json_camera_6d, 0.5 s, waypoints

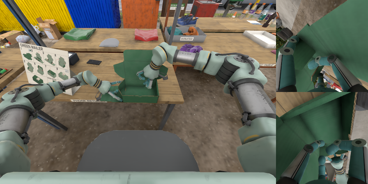R 45 -59 662, -29 52 80, -75 39 -53, 9, tips 0 0 147, 16 10 108, -17 9 108. L -146 15 741, 70 42 57, -71 38 59, 121, tips 0 -28 110, 65 -40 149, -85 -55 137. Base. Head 0 50. Camera 1379, 0 -64 -77
{"right": {"position": [0.045, -0.059, 0.662], "rotation": [0.592, 0.755, -0.281, -0.752, 0.393, -0.529], "gripper": 0.009, "thumb": [0.000, 0.000, 0.147], "index": [0.016, 0.010, 0.108], "middle": [-0.017, 0.009, 0.108]}, "left": {"position": [-0.146, 0.015, 0.741], "rotation": [-0.034, 0.825, -0.565, -0.712, 0.376, 0.593], "gripper": 0.121, "thumb": [0.000, -0.028, 0.110], "index": [0.065, -0.040, 0.149], "middle": [-0.085, -0.055, 0.137]}, "base": [0.000, 0.000, 0.000], "head": [0.001, 0.872]}

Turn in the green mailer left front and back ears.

{"right": {"position": [0.053, 0.007, 0.729], "rotation": [0.592, 0.756, -0.280, -0.752, 0.393, -0.529], "gripper": 0.009, "thumb": [0.000, 0.001, 0.147], "index": [0.016, 0.010, 0.108], "middle": [-0.017, 0.009, 0.108]}, "left": {"position": [-0.146, 0.026, 0.736], "rotation": [-0.034, 0.825, -0.564, -0.713, 0.375, 0.593], "gripper": 0.114, "thumb": [0.000, -0.027, 0.111], "index": [0.058, -0.037, 0.151], "middle": [-0.083, -0.057, 0.137]}, "base": [0.000, 0.000, 0.000], "head": [0.002, 0.871]}
